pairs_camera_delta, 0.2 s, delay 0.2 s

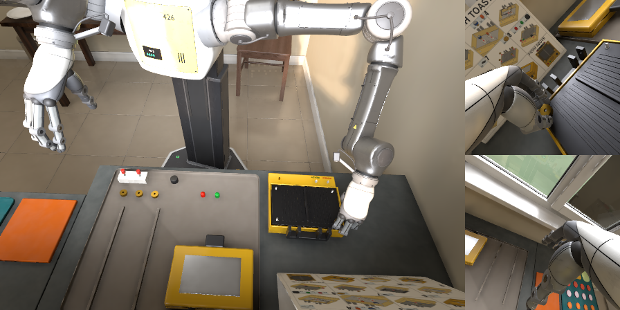R -318 -64 566, 0 64 77, -30 74 -60, 104, tips 9 -10 133, 25 112 135, 7 113 135, -11 113 131. L 321 199 831, 0 64 77, 36 -72 60, 20, tips 15 -30 135, 26 -66 136, 6 -67 135, -11 -45 64. Base. Camera 836, 0 -64 -77

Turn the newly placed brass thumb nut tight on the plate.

R: position x=+0 y=-2 z=+0 rotation rx=-0.1 ry=+0.0 rz=+0.0 | L: position x=+0 y=-7 z=-5 rotation rx=+0.1 ry=-22.9 rz=-27.4 grip=+6 thumb thumb_x=-1 thumb_y=+2 thumb_z=-1 index index_x=+0 index_y=-5 index_z=+0 middle middle_x=+0 middle_y=-5 middle_z=+0 ring ring_x=+0 ring_y=+0 ring_z=+0 | base forward=+0 left=+0 turn_left=+0.0
